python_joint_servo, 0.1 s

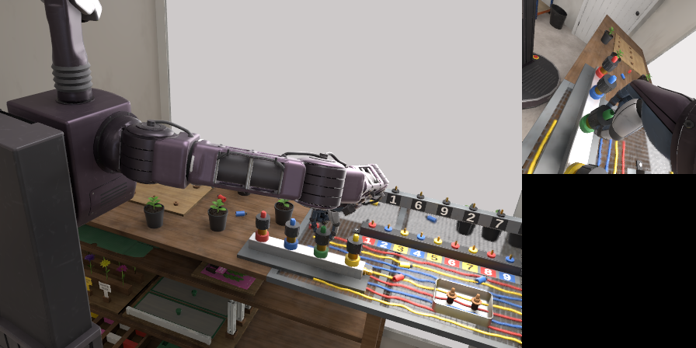R joints 79 67 -101 69 134 -69 -97, 456 -363 114, 0 0 -100, 11 99 0, 22, tips 12 14 105, 13 60 106, 5 37 62, -8 34 55, -18 33 50. Torso joints 756. Base. Camera -483 -734 773, 77 46 -45, 53 -84 5
arm.servo_j([1.387, 1.172, -1.766, 1.202, 2.330, -1.202, -1.694])
arm.gripper.move(0.022)
arm.move_thumb(0.012, 0.014, 0.105)
arm.move_index(0.013, 0.060, 0.106)
arm.move_middle(0.005, 0.037, 0.062)
arm.move_ring(-0.008, 0.034, 0.055)
arm.move_little(-0.018, 0.033, 0.050)
torso.move(0.756)
base.move(0.000, 0.000, 0.000)

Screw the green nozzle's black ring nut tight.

arm.servo_j([1.391, 1.254, -1.780, 1.334, 2.303, -1.011, -1.467])
arm.gripper.move(0.005)
arm.move_thumb(0.014, 0.029, 0.102)
arm.move_index(0.014, 0.048, 0.102)
arm.move_middle(0.005, 0.037, 0.059)
arm.move_ring(-0.008, 0.034, 0.053)
arm.move_little(-0.018, 0.033, 0.048)
torso.move(0.757)
